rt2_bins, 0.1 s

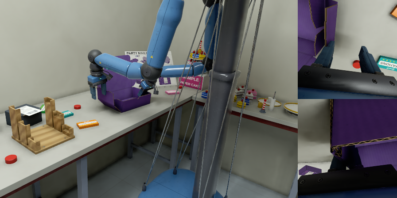R 441 -105 41, 57 -9 -81, 14 99 -1, 13. L 485 237 113, 7 -17 -98, 13 98 -16, 59. Camera -443 1144 559, 52 -79 -34, -82 -57 6

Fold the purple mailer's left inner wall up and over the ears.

0 128 128 128 128 128 128 234 126 113 130 124 123 128 87
